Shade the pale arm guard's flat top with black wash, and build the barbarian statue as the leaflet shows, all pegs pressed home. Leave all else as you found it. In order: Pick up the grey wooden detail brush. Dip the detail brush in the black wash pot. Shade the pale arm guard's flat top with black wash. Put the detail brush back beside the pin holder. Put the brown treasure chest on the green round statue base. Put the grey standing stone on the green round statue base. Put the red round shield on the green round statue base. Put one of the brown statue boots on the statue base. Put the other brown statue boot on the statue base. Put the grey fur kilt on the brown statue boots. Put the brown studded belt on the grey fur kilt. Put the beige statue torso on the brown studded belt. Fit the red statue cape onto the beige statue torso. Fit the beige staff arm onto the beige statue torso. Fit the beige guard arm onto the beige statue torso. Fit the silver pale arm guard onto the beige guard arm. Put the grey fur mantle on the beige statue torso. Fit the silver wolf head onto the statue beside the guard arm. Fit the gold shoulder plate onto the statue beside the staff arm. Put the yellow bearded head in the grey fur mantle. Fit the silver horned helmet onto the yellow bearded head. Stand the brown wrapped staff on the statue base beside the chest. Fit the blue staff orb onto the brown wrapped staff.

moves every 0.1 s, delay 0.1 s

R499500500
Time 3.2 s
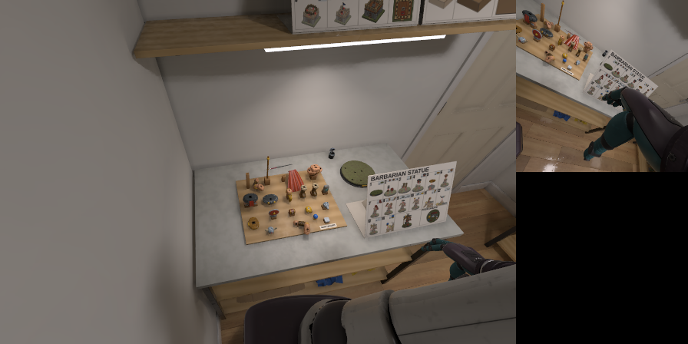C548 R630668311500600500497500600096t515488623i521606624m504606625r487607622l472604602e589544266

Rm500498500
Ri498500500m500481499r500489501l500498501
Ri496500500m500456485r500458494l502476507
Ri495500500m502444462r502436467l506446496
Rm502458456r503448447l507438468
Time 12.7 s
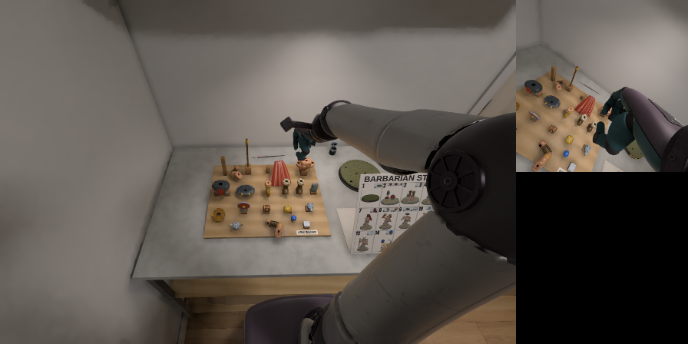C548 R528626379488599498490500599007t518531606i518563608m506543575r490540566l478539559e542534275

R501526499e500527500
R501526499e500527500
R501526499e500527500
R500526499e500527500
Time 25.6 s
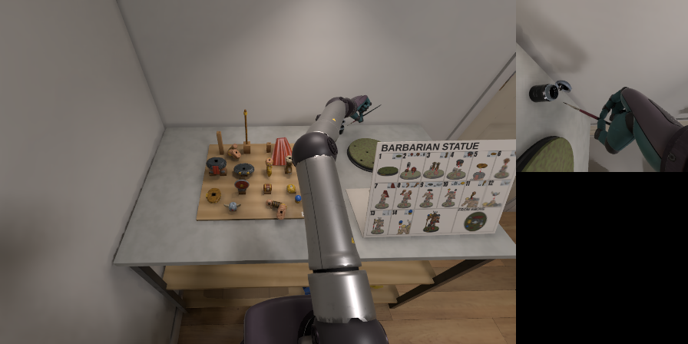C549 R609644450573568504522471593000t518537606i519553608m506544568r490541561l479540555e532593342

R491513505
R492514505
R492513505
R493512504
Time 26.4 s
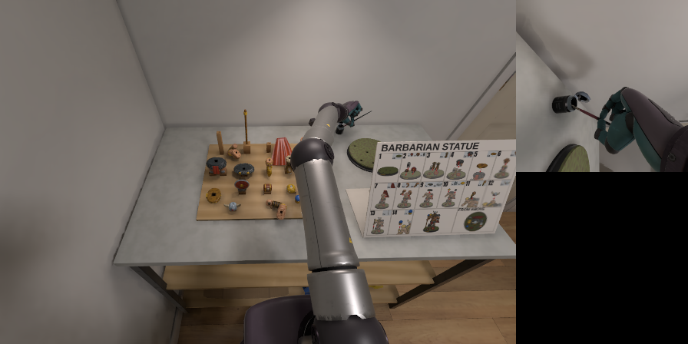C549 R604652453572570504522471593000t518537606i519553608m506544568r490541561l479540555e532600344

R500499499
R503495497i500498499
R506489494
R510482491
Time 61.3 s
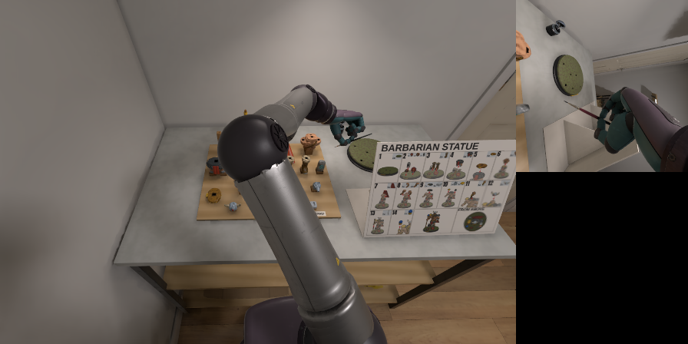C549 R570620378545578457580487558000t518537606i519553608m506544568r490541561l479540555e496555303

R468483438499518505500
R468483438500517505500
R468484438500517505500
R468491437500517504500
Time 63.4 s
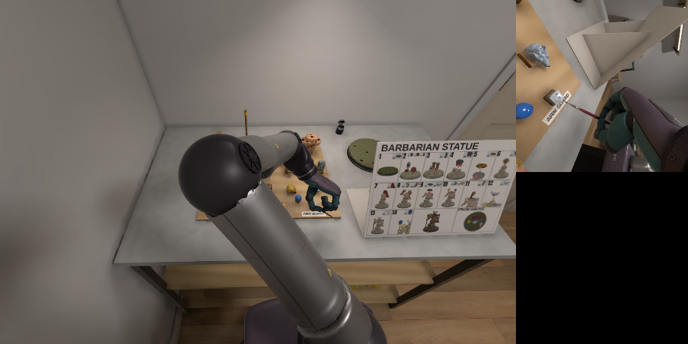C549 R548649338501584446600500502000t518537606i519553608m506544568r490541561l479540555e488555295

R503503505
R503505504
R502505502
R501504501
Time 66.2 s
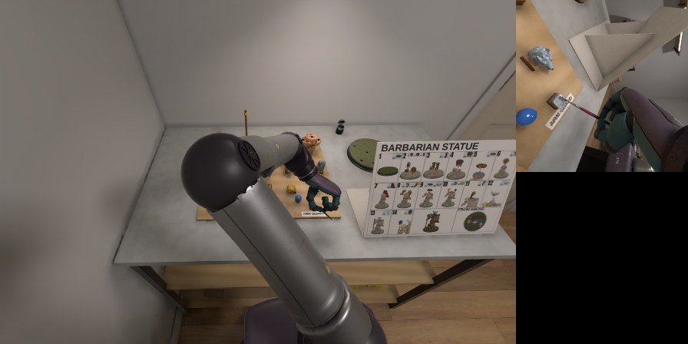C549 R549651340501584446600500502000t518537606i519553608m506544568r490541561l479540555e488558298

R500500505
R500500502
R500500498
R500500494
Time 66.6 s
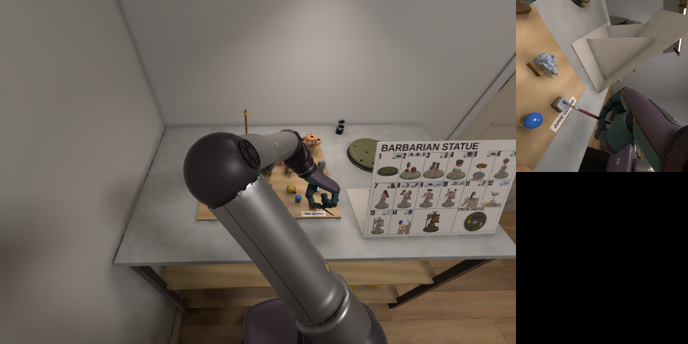C549 R548651342501584446600500502000t517537605i519553608m506544568r490541561l479540555e488558299

R501499491
R501499489
R501499489
R501500490
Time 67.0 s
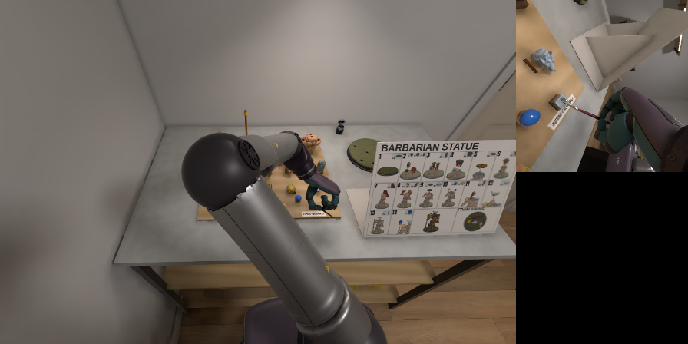C549 R548651339501584446600500502000t517537605i519553608m506544568r490541561l479540555e488557297

R501500496
R501500501
R500499506
R500499509
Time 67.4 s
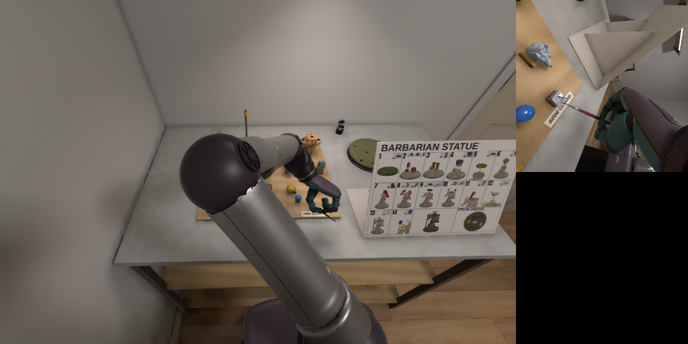C549 R548651339501584446600500502000t517537605i519553608m506544568r490541561l479540555e488557297

R500499509
R501500508
R501500502
R501500497
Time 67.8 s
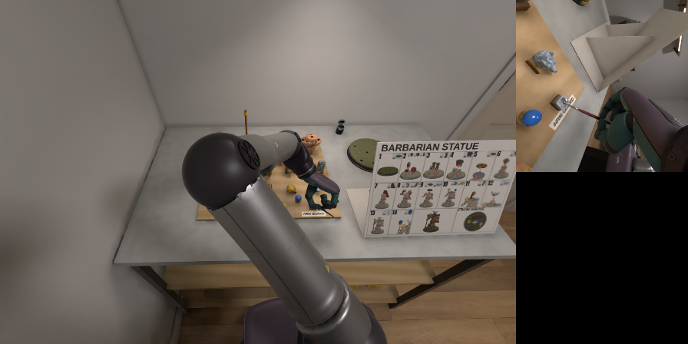C549 R548651341501584446600500502000t517537605i519553608m506544568r490541561l479540555e488558299

R501500492
R501499489
R501499489
R501499490
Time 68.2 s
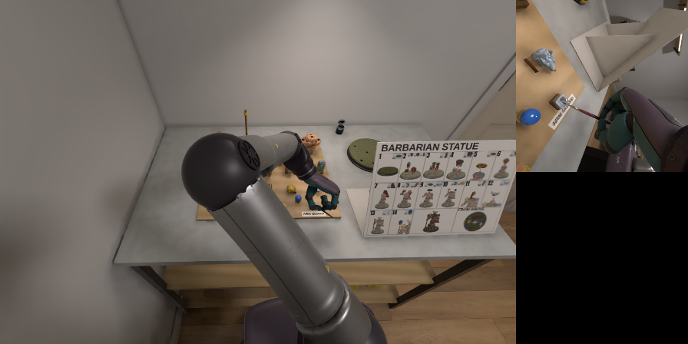C549 R548651339501584446600500502000t517537605i519553608m506544568r490541561l479540555e488557297

R501499493
R501498496
R501496498
R501494499
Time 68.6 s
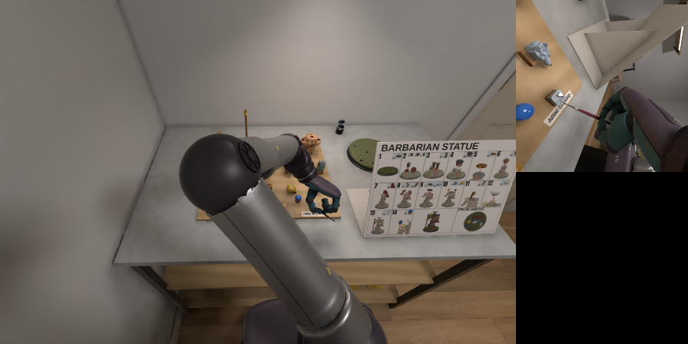C549 R548650337501584446600500502000t517537605i519553608m506544568r490541561l479540555e488556295

R501490499
R501486499
R501480499500499500500
R501474499500498500500t500502500
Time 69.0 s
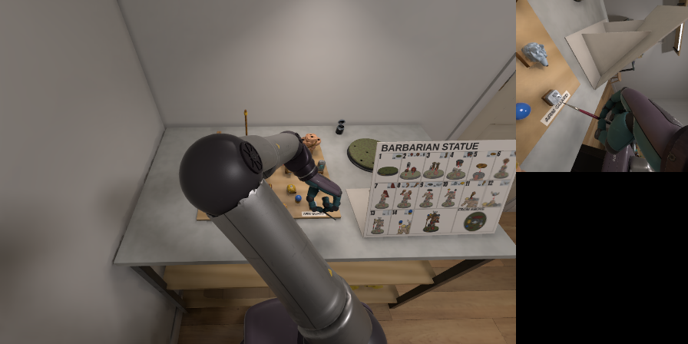C549 R548646337501584446600500503000t517537605i519553608m506544568r490541561l479540555e489554293

R501465500499495499500
R501455502499491498500
R504445508498487497500
R509439516498484497500
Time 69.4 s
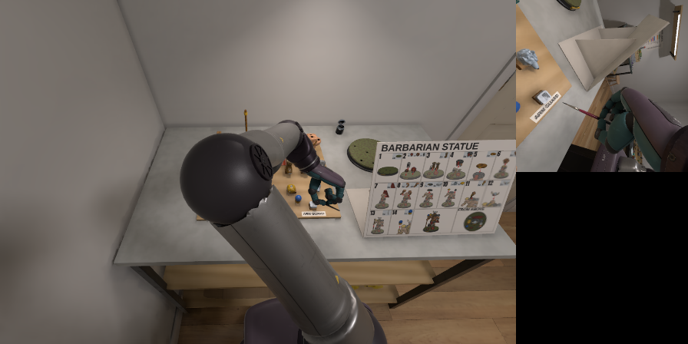C549 R548632338508584446599498511000t517537606i519553608m506544568r490541561l479540555e493548285

R516443528498483496500
R523452539499483496500
R529467548499483495500
R533481555499482495500
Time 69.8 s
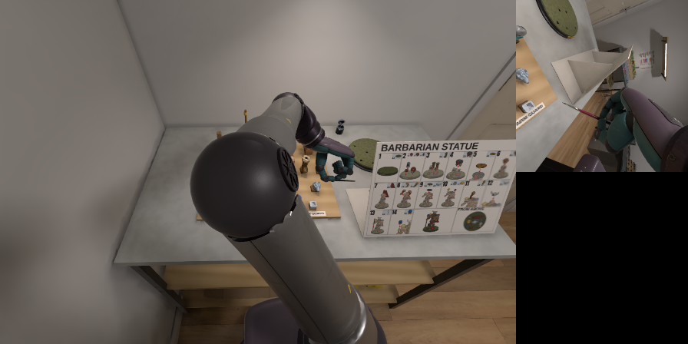C548 R556613354520582447596495528000t517537606i519553608m506544568r490541561l479540555e500541291

R536495558499482495500
R536505559499482495500
R537511559500482495500
R537513559501482495500
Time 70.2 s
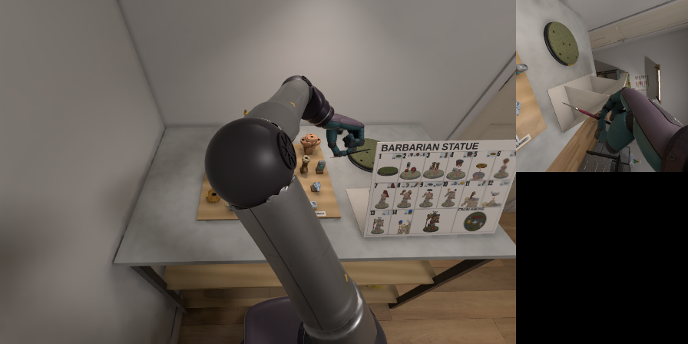C549 R566615367535580451588491547000t517537606i519553608m506544568r490541561l479540555e498551298

R536514559501482496500
R536515559501482496500
R536515559502481496500
R537515559502481495500
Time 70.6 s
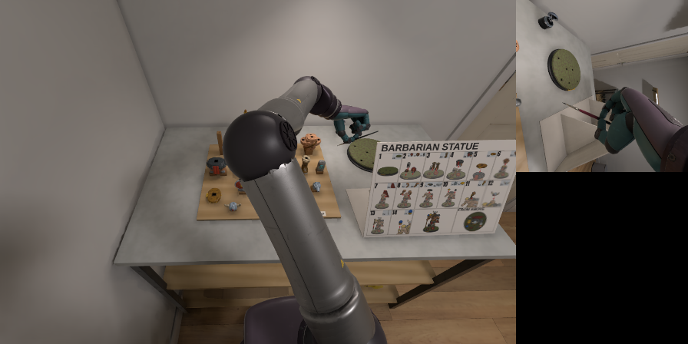C549 R578619388548578459576487563000t517537606i519553608m506544568r490541561l479540555e502558311

R537515559502481495500
R537515559502482496500
R536515558502482496500
R537515558503482496500
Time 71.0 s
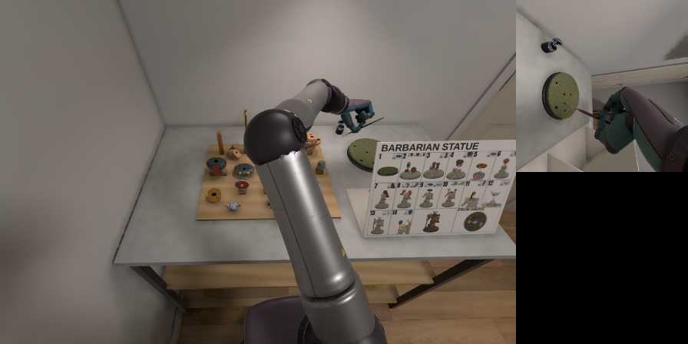C549 R590623408559575471561482578000t517537606i519553608m506544568r490541561l479540555e510566323

R537515558503482496500
R537515558503481496500
R536515557503482496500
R534514552503483497500
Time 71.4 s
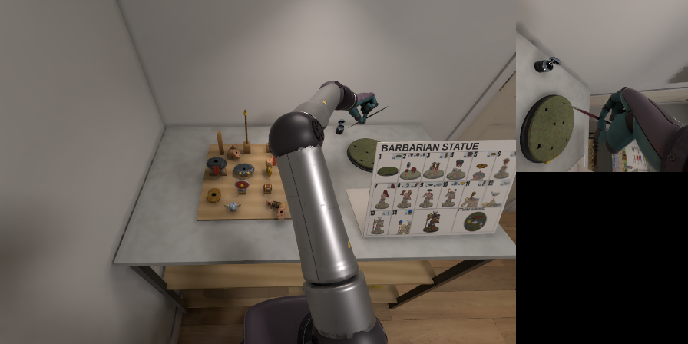C549 R603628428567572485543478588000t517537606i519553608m506544568r490541561l479540555e522575333

R524510536503488498500
R514506519
hold
hold
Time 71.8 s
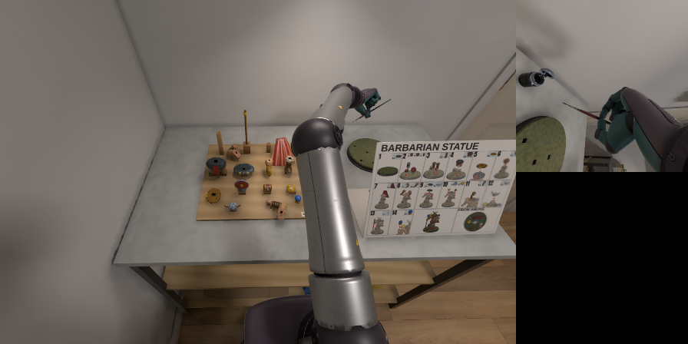C549 R610631440570571496531475592000t517537606i519553608m506544568r490541561l479540555e530580337

Rt501502499
hold
hold
R505502508501497499500
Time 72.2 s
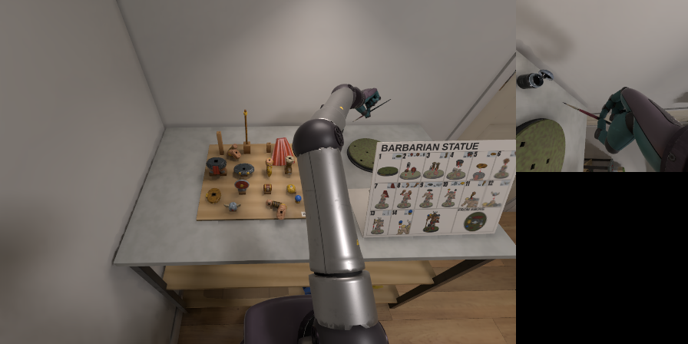C549 R610631440570571496530475592000t518537606i519553608m506544568r490541561l479540555e530580337

R510506517501494499500
R508514519501492499500
R503520515501493499500
R495522510501495499500
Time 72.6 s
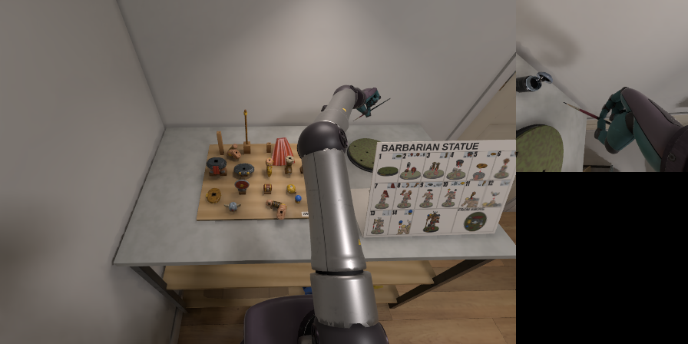C549 R613634445571570501524474593000t518537606i519553608m506544568r490541561l479540555e535585340

R492519508501497499500
R493514505
R496509503
hold
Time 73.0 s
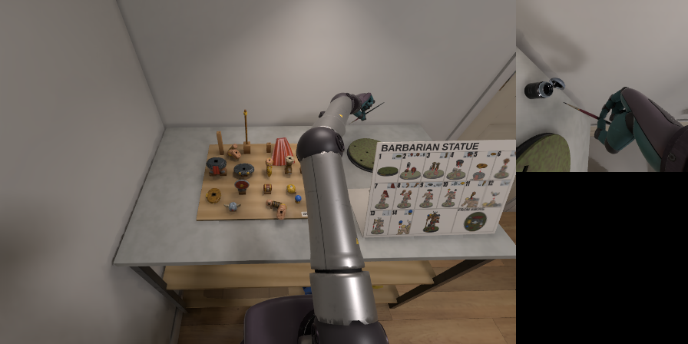C549 R610641448572570504521473594000t518537606i519553608m506544568r490541561l479540555e533589341

R499501500
hold
hold
R497503500501500501500
R495508502502501501500
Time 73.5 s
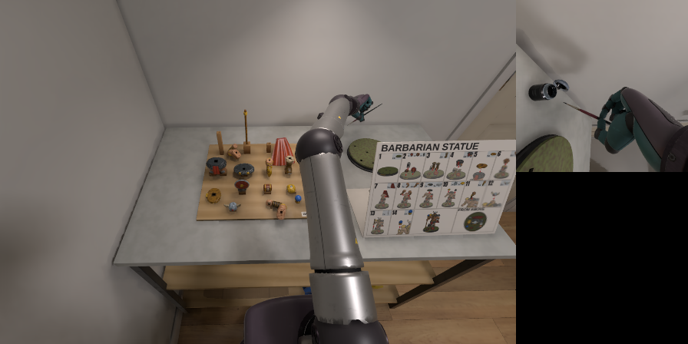C549 R610641449572570504521473594000t518537606i519553608m506544568r490541561l479540555e533590341

R492513504503501501500
R491515506
R490516506
R491515506
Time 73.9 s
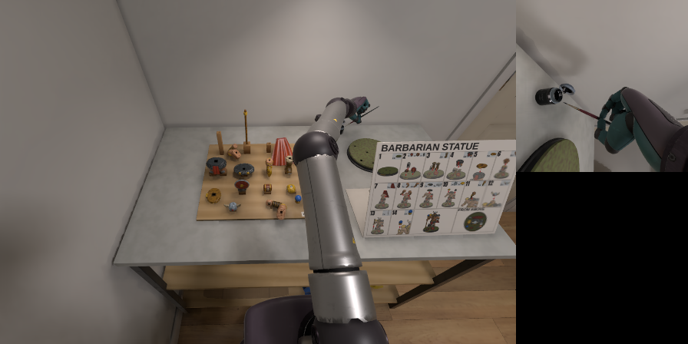C549 R607646451571570505522471593000t518537606i519553608m506544568r490541561l479540555e531594343

R492516505
R492514505
R494512504
R496507503
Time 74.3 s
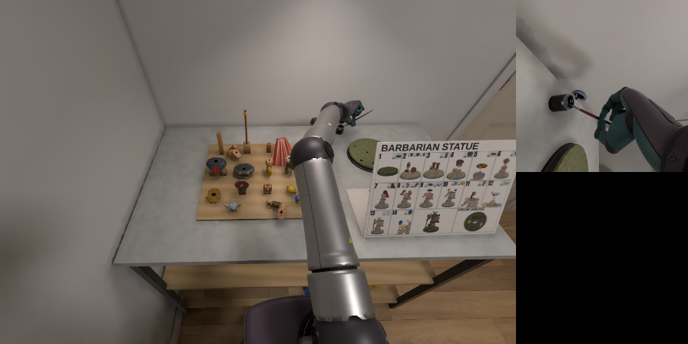C549 R604651453571570505522471593000t518537606i519553608m506544568r490541561l479540555e531599344

hold
R500500499
R503494497
R506489494
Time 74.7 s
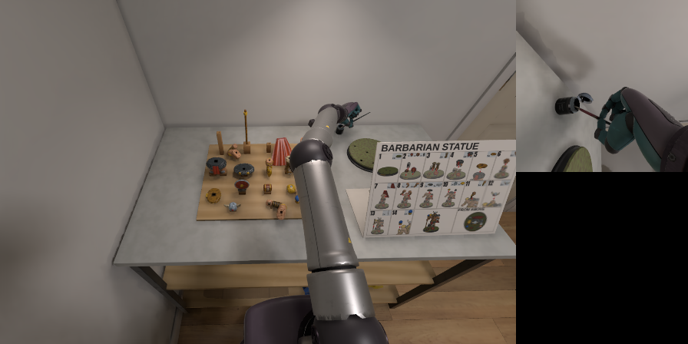C549 R604653453571570505522471593000t518537606i519553608m506544568r490541561l479540555e531600344

R510482491
R512477489
R512472489500502501500
R511471487499504501500
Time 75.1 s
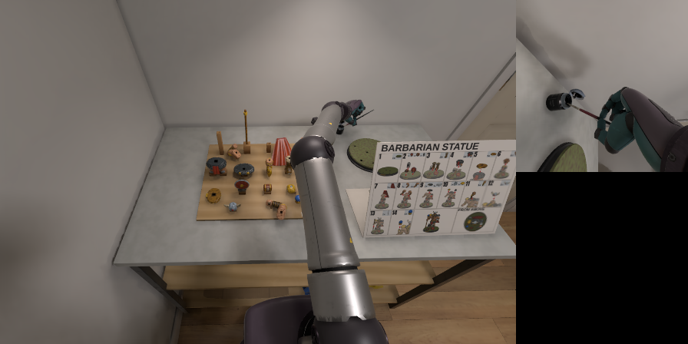C549 R607647451571570505522471593000t518537606i519553608m506544568r490541561l479540555e532594342

R504474483499506502500
R495479476499507502500
R483483466499510502500
R476484455498512503500
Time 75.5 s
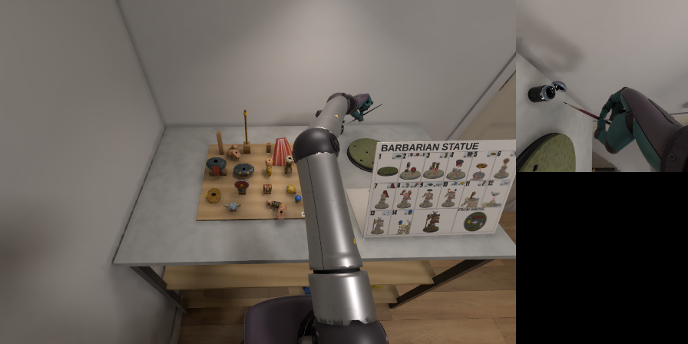C549 R607639445570572500529472592000t518537606i519553608m506544568r490541561l479540555e528586339

R471483447498515503500
R468483441497516504500
R467483439498517504500
R466483438498517505500
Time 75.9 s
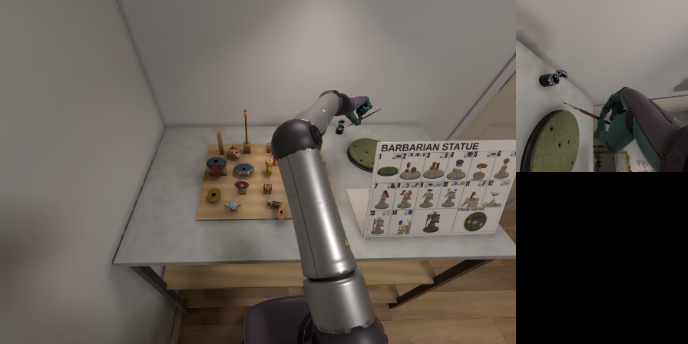C549 R598634428566574488544475586000t518537606i519553608m506544568r490541561l479540555e513575331

R467483438498518505500
R467483438498518505500
R467483438498518505500
R467483438498518504500
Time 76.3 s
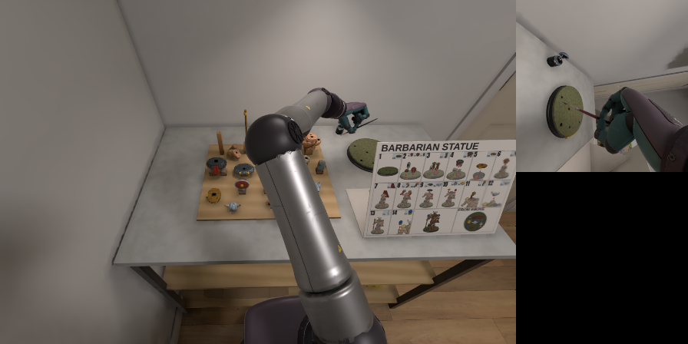C549 R586628407558578475561479576000t518537606i519553608m506544568r490541561l479540555e503565319

R467483438498517505500
R467483438498517505500
R468482438499518505500
R468483437499518505500
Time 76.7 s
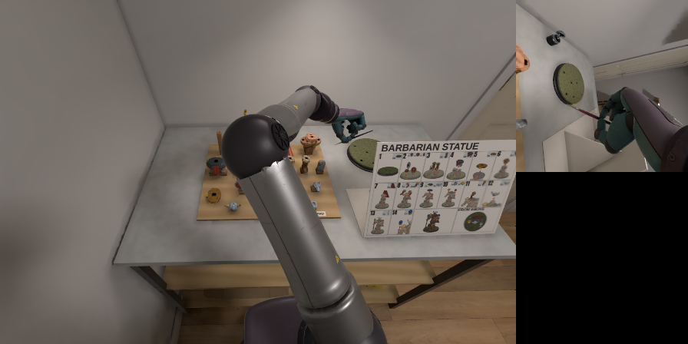C549 R574623386548580464576484563000t518537606i519553608m506544568r490541561l479540555e497556306

R468483437499518505500
R468483437499517505500
R468482438500517505500
R468484438500517505500
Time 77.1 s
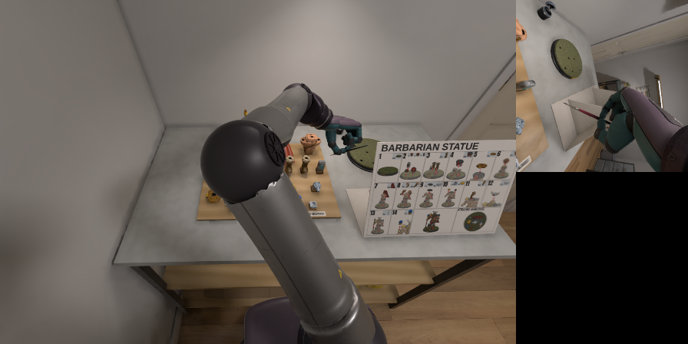C549 R563618365535583456587488547000t518537606i519553608m506544568r490541561l479540555e495549291

R468491437500518505500
R470502439500518504500
R476523450500518504500
R483543463500518504500
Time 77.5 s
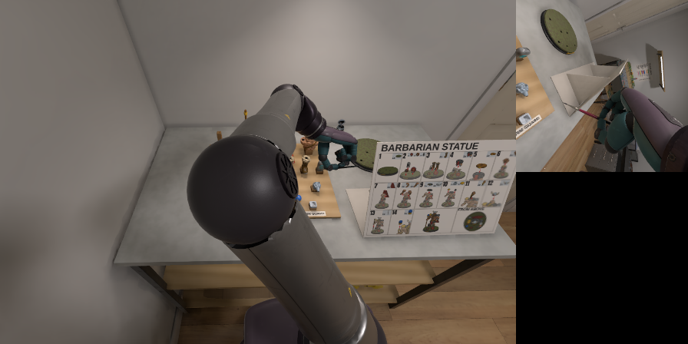C549 R551616345521585451595493529000t518537606i519553608m506544568r490541561l479540555e496544277

R491558479501517505500
R497564490502517504500
R501559496502515504500
R503549498502512503500
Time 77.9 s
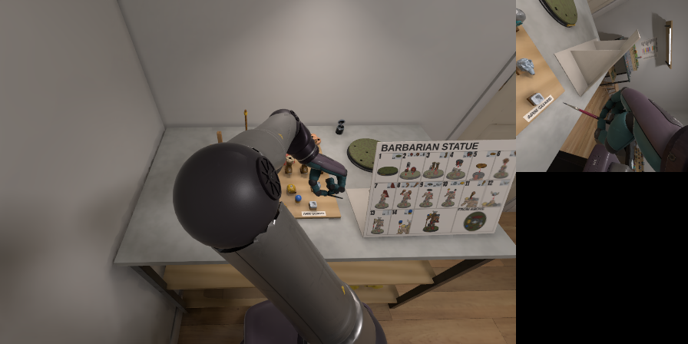C548 R550631344508586449599497510000t518537606i519553608m506544568r490541561l479540555e492546292

R502536499
R501525499
R501515499500501501500
R501509499
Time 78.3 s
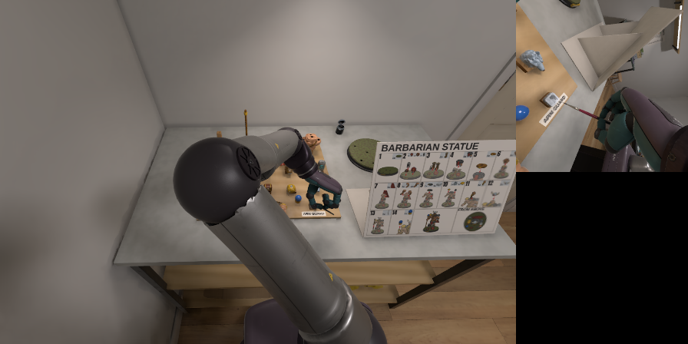C549 R547647338502587450600499502000t518537606i519553608m506544568r490541561l479540555e488555292

hold
R501502499
R501500499501500500500
hold
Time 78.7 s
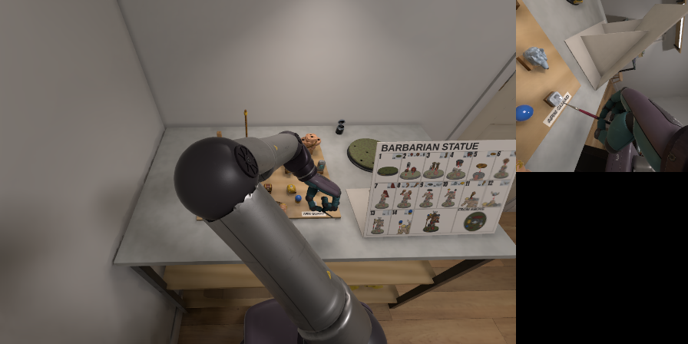C549 R548649338501586450600499501000t518537606i519553608m506544568r490541561l479540555e487555293

hold
hold
R502501502
R504503504
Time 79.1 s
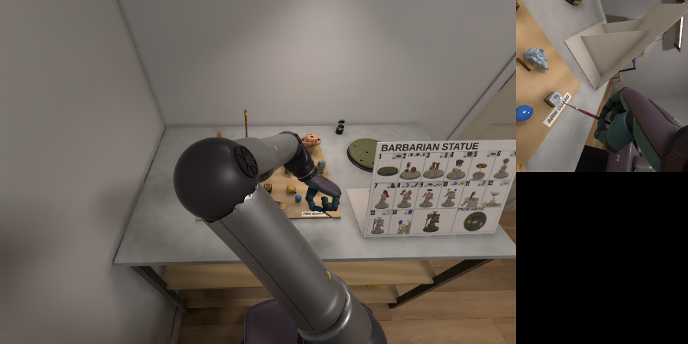C549 R548649338501587450600499501000t518537606i519553608m506544568r490541561l479540555e487555293

R504505505
R504506503
R503505501
R502504500
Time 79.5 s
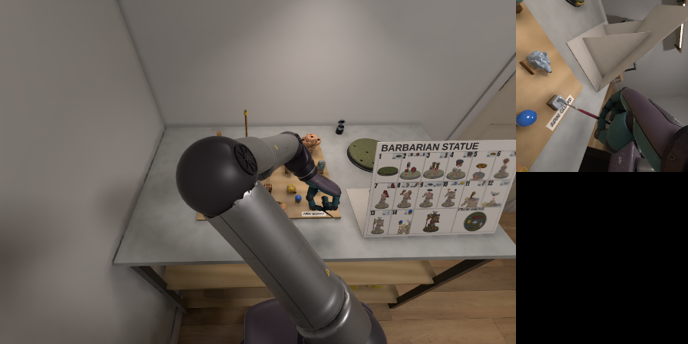C549 R549651340501587450600499501000t518537606i519553608m506544568r490541561l479540555e487557295

hold
R501501499
hold
R501500499
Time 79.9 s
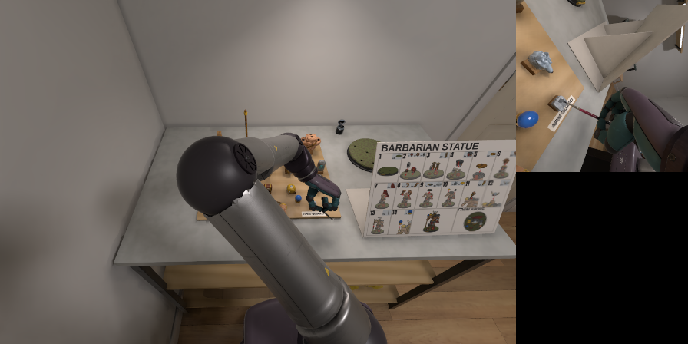C549 R549651340501587450600499501000t518537606i519553608m506544568r490541561l479540555e487557296

hold
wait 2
R503500494
R504500490
R504500492
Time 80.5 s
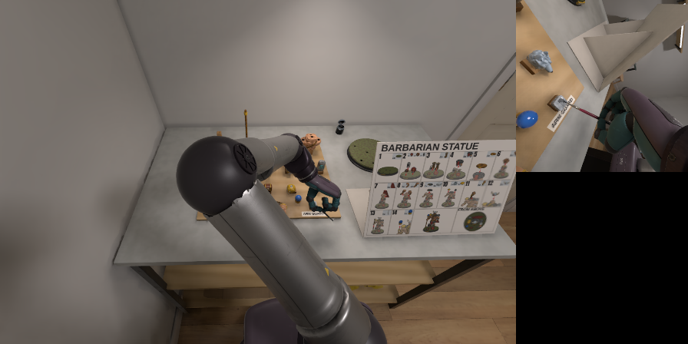C549 R549651338501587450600499501000t518537606i519553608m506544568r490541561l479540555e487557295

R502499499
R501500505
R501500509
R501500509
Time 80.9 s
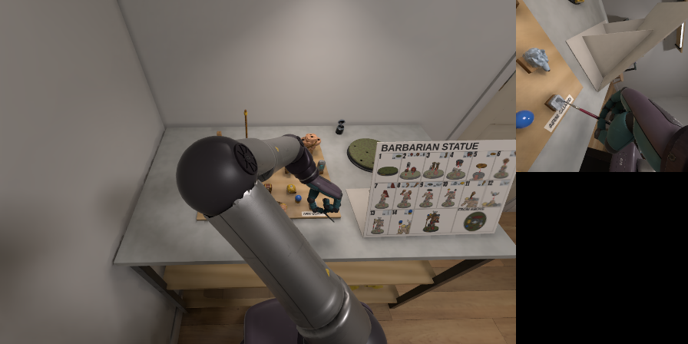C549 R549652339501587450600499501000t518537606i519553608m506544568r490541561l479540555e487557296

R501499508
R500499502
R501499497
R501500492
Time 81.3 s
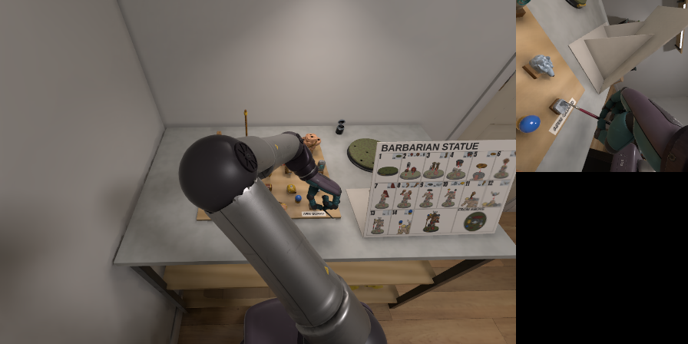C549 R549651341501587450600499501000t518537606i519553608m506544568r490541561l479540555e487558297

R501500489e497499494
R501500489
R501499490
R501499496
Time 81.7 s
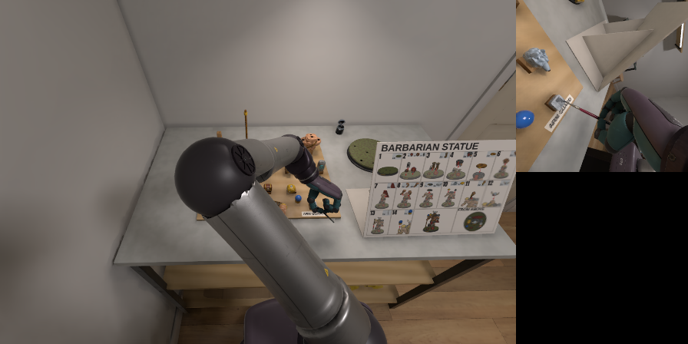C549 R549651338501587450600499501000t518537606i519553608m506544568r490541561l479540555e487557295

R500499501
R500500507
R500500509
R501500509
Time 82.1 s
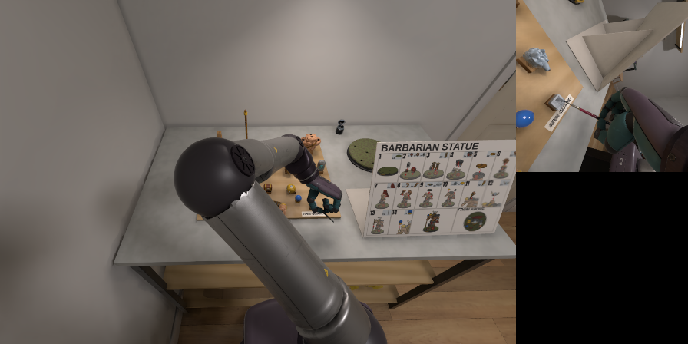C549 R549651339501587450600499501000t518537606i519553608m506544568r490541561l479540555e486557296

R501500508
R500500503
R499499499
R499499496
